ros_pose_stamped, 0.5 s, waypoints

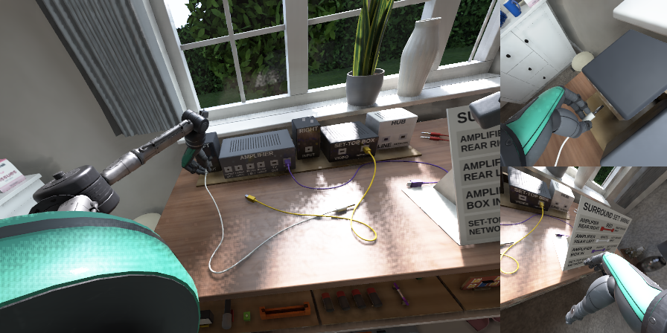R 535 -40 198, 0 1 -100, 100 0 0, 96, tips 15 -12 123, 21 106 124, 4 106 125, -13 107 122, -28 104 102. L 432 676 64, 28 -11 -95, 56 -79 25, 9, tips 15 -34 126, 23 -60 125, 7 -56 126, -10 -43 56, -22 -41 52. Base. Head 46 25. Camera 167 66 463, 52 65 -55, 70 -70 -16
right_pose: {position: {x: 0.5350, y: -0.0403, z: 0.1978}, orientation: {x: -0.708, y: -0.706, z: -0.002, w: 0.001}}
right_gripper: {position: 0.0960}
right_thumb: {thumb_x: 0.0150, thumb_y: -0.0120, thumb_z: 0.1231}
right_index: {index_x: 0.0211, index_y: 0.1057, index_z: 0.1242}
right_middle: {middle_x: 0.0040, middle_y: 0.1062, middle_z: 0.1253}
right_ring: {ring_x: -0.0125, ring_y: 0.1067, ring_z: 0.1216}
right_little: {little_x: -0.0281, little_y: 0.1044, little_z: 0.1022}
left_pose: {position: {x: 0.4317, y: 0.6757, z: 0.0642}, orientation: {x: 0.937, y: 0.313, z: 0.118, w: 0.096}}
left_gripper: {position: 0.0093}
left_thumb: {thumb_x: 0.0146, thumb_y: -0.0335, thumb_z: 0.1255}
left_index: {index_x: 0.0234, index_y: -0.0596, index_z: 0.1253}
left_middle: {middle_x: 0.0067, middle_y: -0.0560, middle_z: 0.1261}
left_ring: {ring_x: -0.0100, ring_y: -0.0430, ring_z: 0.0565}
left_little: {little_x: -0.0215, little_y: -0.0413, little_z: 0.0516}
base: {forward: 0.0000, left: 0.0000, turn_left: 0.000}
head: {pan: 0.802, tilt: 0.432}

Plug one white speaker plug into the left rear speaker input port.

right_pose: {position: {x: 0.5351, y: -0.0403, z: 0.1976}, orientation: {x: -0.708, y: -0.706, z: -0.002, w: 0.001}}
right_thumb: {thumb_x: 0.0149, thumb_y: -0.0119, thumb_z: 0.1231}
left_pose: {position: {x: 0.4399, y: 0.6826, z: 0.0645}, orientation: {x: 0.937, y: 0.313, z: 0.118, w: 0.096}}
left_gripper: {position: 0.0000}
left_thumb: {thumb_x: 0.0150, thumb_y: -0.0452, thumb_z: 0.1224}
left_index: {index_x: 0.0235, index_y: -0.0560, index_z: 0.1242}
left_middle: {middle_x: 0.0060, middle_y: -0.0481, middle_z: 0.1222}
left_ring: {ring_x: -0.0102, ring_y: -0.0433, ring_z: 0.0562}
left_little: {little_x: -0.0211, little_y: -0.0413, little_z: 0.0516}
base: {forward: -0.0001, left: 0.0002, turn_left: 0.000}
